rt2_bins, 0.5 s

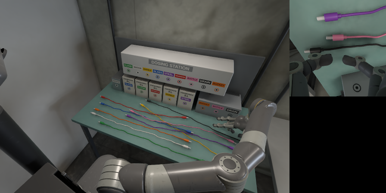R 672 -408 870, 16 10 -98, 15 98 12, 20, tips 0 -23 158, 30 125 157, 0 20 160, -30 125 157. Base. Camera -73 -213 1648, 65 40 -65, 50 -86 -2

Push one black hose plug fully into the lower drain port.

0 124 122 132 122 118 59 221 128 128 128 128 128 128 128 128 128 128 128 128 128 128 128
